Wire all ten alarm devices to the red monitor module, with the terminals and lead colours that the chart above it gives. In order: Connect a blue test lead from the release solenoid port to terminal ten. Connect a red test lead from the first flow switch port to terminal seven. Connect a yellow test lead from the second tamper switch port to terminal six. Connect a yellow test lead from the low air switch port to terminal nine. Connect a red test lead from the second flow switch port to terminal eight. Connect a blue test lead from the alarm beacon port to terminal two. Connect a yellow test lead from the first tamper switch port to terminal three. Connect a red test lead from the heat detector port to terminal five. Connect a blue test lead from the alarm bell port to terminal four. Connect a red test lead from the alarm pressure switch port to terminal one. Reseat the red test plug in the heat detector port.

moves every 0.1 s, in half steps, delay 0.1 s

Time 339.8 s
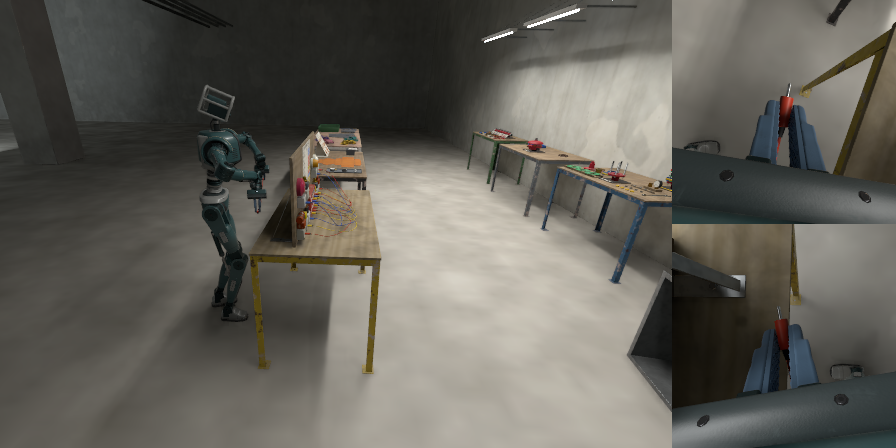C523 R387674723512587452403501477011e359604680 L349674909492587549599500517011e311599937

B459481562
R501500498 B457480566
B454479571
B452478574
B449477577
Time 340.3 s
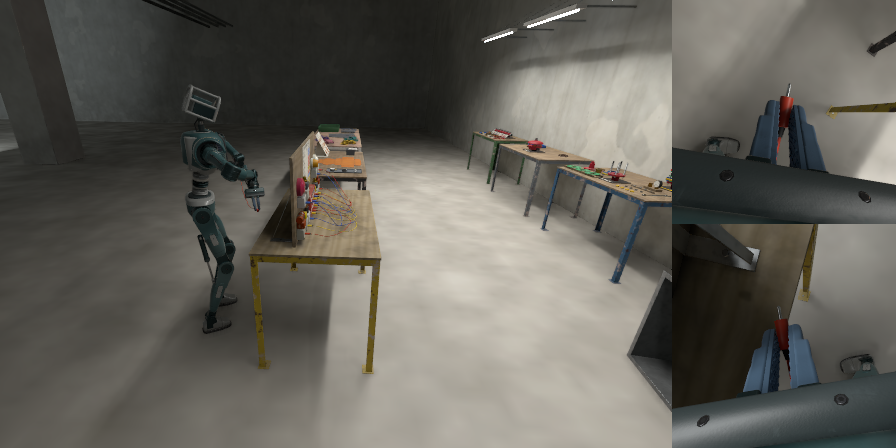C523 R384673730523587457411501454011e367604681 L303674901480587546592500540011e258599919

B448476579
B447475582
B445473584
B444473586
L501498498 B443473587
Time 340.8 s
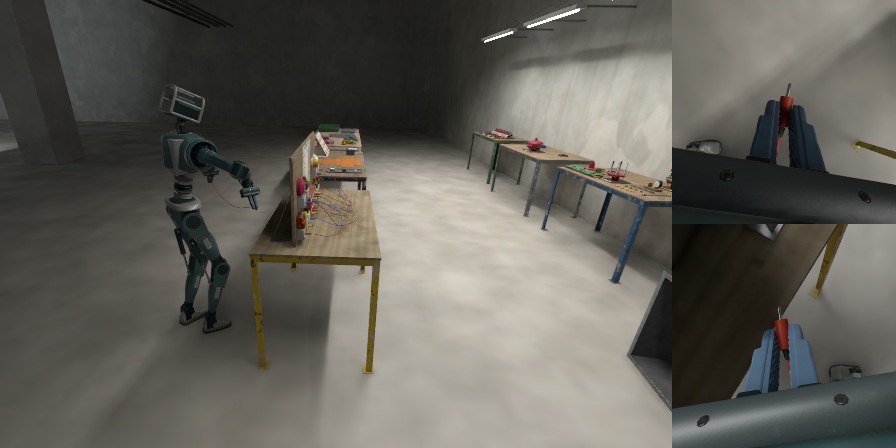C523 R378673737535587465429501430011e377604686 L250674877468587538576500565011e202599881

B443472589
B442472589
B442472591
B442472590
B442471590
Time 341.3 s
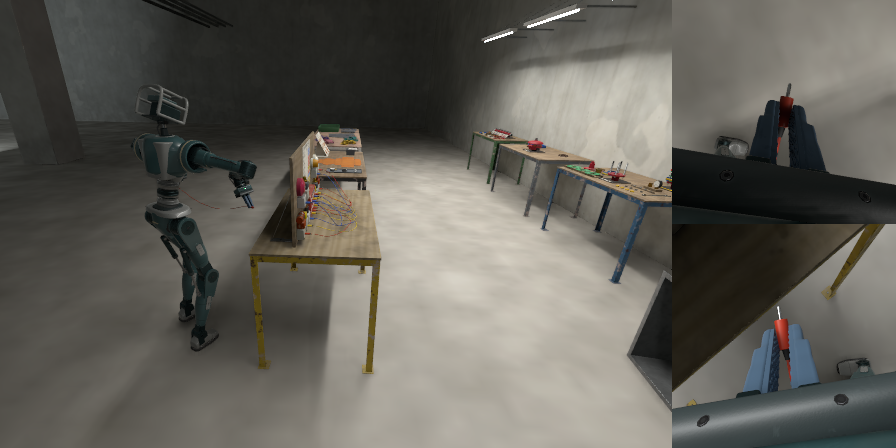C523 R370673743544587479455501411011e385604694 L204674834458587526551500586011e157599823

B442472589
B442473588
B443473588
B444473587
B446474584
